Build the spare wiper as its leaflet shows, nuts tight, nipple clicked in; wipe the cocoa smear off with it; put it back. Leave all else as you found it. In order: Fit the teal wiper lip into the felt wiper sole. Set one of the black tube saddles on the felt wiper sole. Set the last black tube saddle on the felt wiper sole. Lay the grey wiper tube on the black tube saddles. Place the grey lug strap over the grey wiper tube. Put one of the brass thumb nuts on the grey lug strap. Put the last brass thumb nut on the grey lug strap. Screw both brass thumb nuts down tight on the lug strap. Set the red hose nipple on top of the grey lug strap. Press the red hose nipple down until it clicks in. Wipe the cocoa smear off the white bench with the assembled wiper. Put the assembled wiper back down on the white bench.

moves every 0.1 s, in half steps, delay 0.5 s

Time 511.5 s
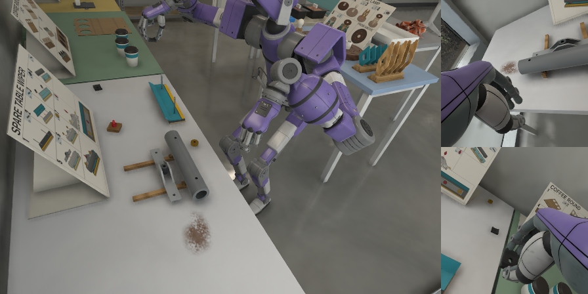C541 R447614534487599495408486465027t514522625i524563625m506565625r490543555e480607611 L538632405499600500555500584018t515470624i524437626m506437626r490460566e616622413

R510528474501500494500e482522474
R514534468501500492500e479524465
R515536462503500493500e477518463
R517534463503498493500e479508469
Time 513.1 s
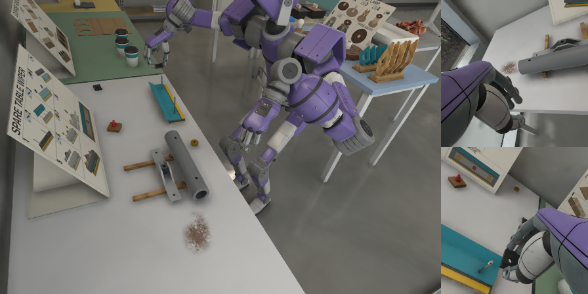C541 R455633516500600500406500465027t514522625i524563625m506565625r490543555e469609596 L538632405499600500555500584018t515470624i524437626m506437626r490460566e616622413

R514512482500502500500
R509506491
hold
hold
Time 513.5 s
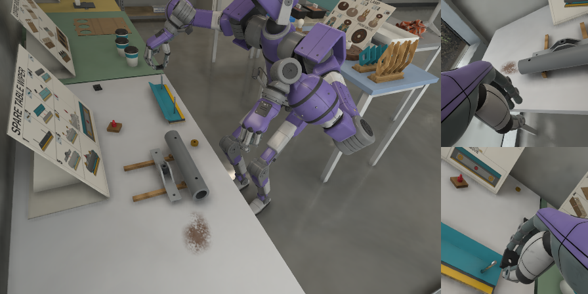C541 R457634514500600500406500465027t514522625i524563625m506565625r490543555e468610593 L538632405499600500555500584018t515470624i524437626m506437626r490460566e616622413

R500500500
R500502500
R500506500
R500508500
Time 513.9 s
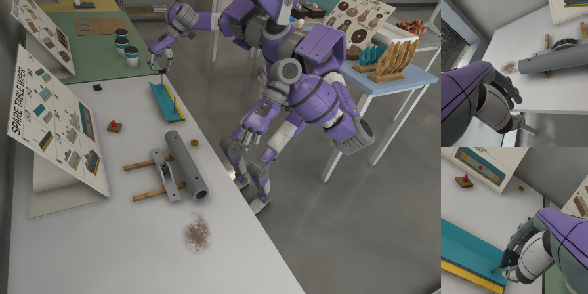C541 R459636511500600500406500466027t514522625i524563625m506565625r490543555e467612590 L538632405499600500555500584018t515470624i524437626m506437626r490460566e616622413

R500510500
R500510500
R500510500
R500510500
R500510500
R500510500
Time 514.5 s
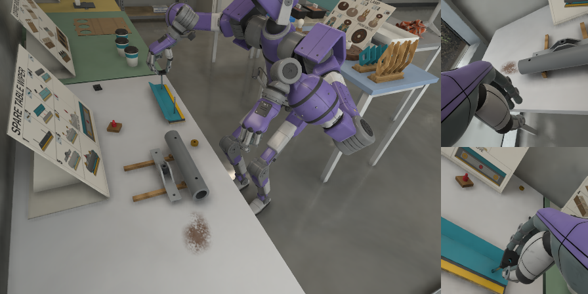C541 R459637511500600500406500466027t514522625i524563625m506565625r490543555e467613590 L538632405499600500555500584018t515470624i524437626m506437626r490460566e616622413

R500510500
R500510500
R500510500
R500508500
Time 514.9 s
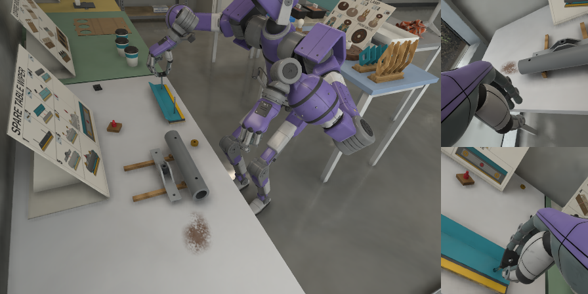C541 R459639511500600500406500466027t514522625i524563625m506565625r490543555e468614591 L538632405499600500555500584018t515470624i524437626m506437626r490460566e616622413

hold
R500502500
hold
hold
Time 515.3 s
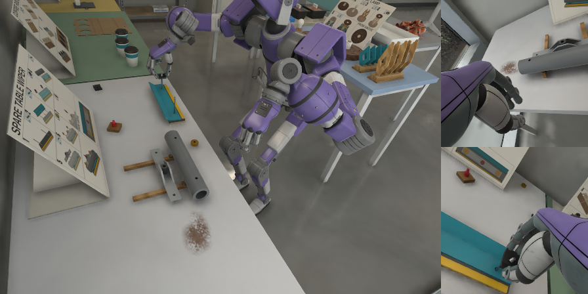C541 R459641511500600500406500466027t514522625i524563625m506565625r490543555e468614592 L538632405499600500555500584018t515470624i524437626m506437626r490460566e616622413

R500524500
R500546500
R500552500
R500548500500502500500
R500530500
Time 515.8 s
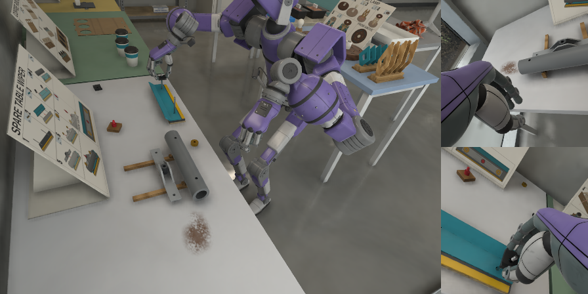C541 R459642511500600500406500466027t514522625i524563625m506565625r490543555e468614592 L538632405499600500555500584018t515470624i524437626m506437626r490460566e616622413

R500508500500500500500
hold
R500500500
hold
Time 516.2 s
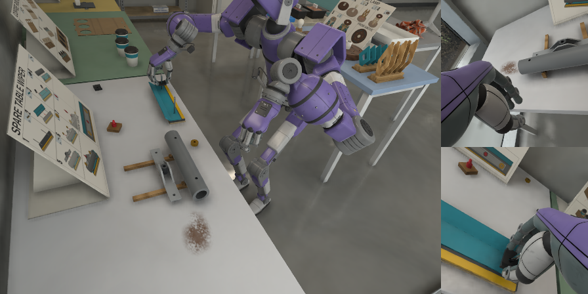C541 R459651511500600500406500466027t514522625i524563625m506565625r490543555e470617594 L538632405499600500555500584018t515470624i524437626m506437626r490460566e616622413

Rt502515497i499492498m500494498
Rt501505499i500497499m500498499
R500500500500498500500t500499500i500501500m500501500
Ri500501500m500501500
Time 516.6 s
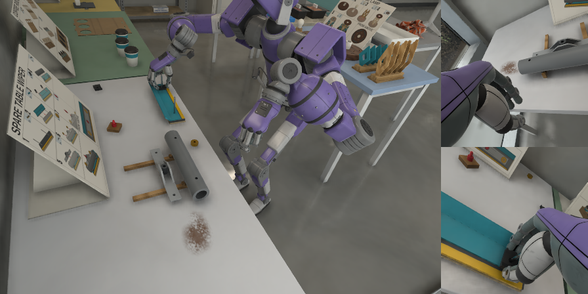C541 R459654511500600500406500466027t514522625i524563625m506565625r490543555e470618594 L538632405499600500555500584018t515470624i524437626m506437626r490460566e616622413

R500500500500500500500t500499500i500502500m500502500
Rt500498500i500503500m500503500
R500496500t500495500i500507500m500507500r500499502
R500478500500502500500i500510500m500511500r500499505
